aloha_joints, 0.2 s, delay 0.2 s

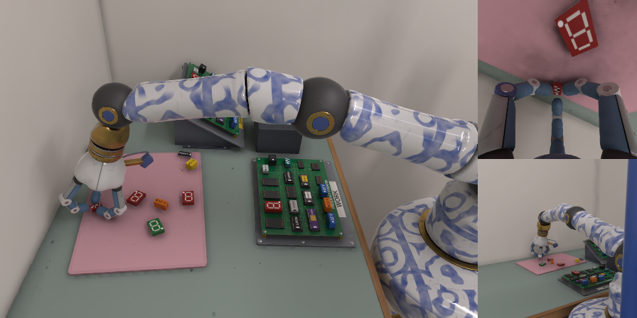R joints 6 69 2 33 2 61 -101, 786 -56 14, 31 3 -95, -9 100 0, 19, tips 0 -17 132, 15 9 133, -15 8 132. Torso joints 483. Base. Camera 534 484 594, -5 -78 -63, -100 1 6
[0.105, 1.199, 0.030, 0.571, 0.034, 1.061, -1.771, 0.13, 0.000, -0.017, 0.132, 0.015, 0.009, 0.133, -0.015, 0.008, 0.132, 0.483, 0.000, 0.000, 0.000]

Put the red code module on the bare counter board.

[0.105, 1.199, 0.029, 0.571, 0.034, 1.061, -1.770, 0.09, 0.000, -0.013, 0.132, 0.012, 0.006, 0.131, -0.016, 0.008, 0.132, 0.483, 0.000, 0.000, 0.000]
